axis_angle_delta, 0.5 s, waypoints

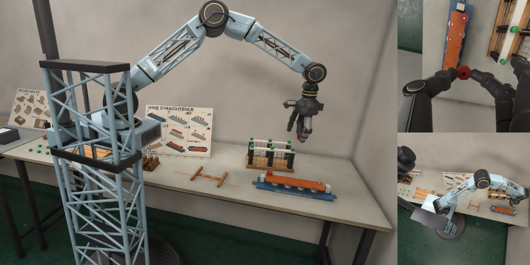R 413 -704 260, 0 1 -100, 95 31 0, 22, tips 0 -24 175, 30 95 176, 0 22 177, -30 94 177. Base. Camera -694 -687 653, 85 38 -36, 41 -91 2

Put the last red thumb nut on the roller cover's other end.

position: -0.7 -11.1 -9.7; rotation: -0.87 -0.49 -0.07 0.7; gripper: 0.8; thumb: 0.0 1.0 -0.3; index: 0.0 0.0 0.0; middle: 0.0 -1.7 -0.6; ring: 0.0 0.0 0.0
base: 0.0 0.0 0.0
